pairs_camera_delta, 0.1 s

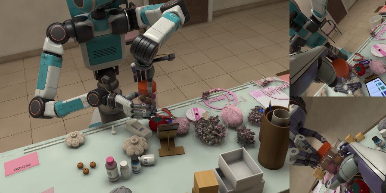R 20 13 1180, 97 -19 14, 23 57 -79, 93, tips 15 -9 122, 21 102 120, 4 103 123, -13 105 120, -28 101 99. L 13 -44 1142, 8 84 54, 15 52 -84, 59, tips 13 -9 123, 22 -83 123, 5 -85 123, -12 -78 120, -28 -77 107. Camera 876, -8 -81 -59

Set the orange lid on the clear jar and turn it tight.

R: position x=-10 y=+1 z=-1 thumb thumb_x=+0 thumb_y=+0 thumb_z=+0 index index_x=+0 index_y=+0 index_z=+0 middle middle_x=+0 middle_y=+0 middle_z=+0 ring ring_x=+0 ring_y=-1 ring_z=+0 little little_x=+0 little_y=+0 little_z=+1 | L: position x=-2 y=-1 z=+0 grip=-15 thumb thumb_x=+2 thumb_y=-32 thumb_z=-9 index index_x=-2 index_y=+24 index_z=-3 middle middle_x=+0 middle_y=+16 middle_z=-3 ring ring_x=+1 ring_y=+3 ring_z=-1 little little_x=+0 little_y=+0 little_z=+0
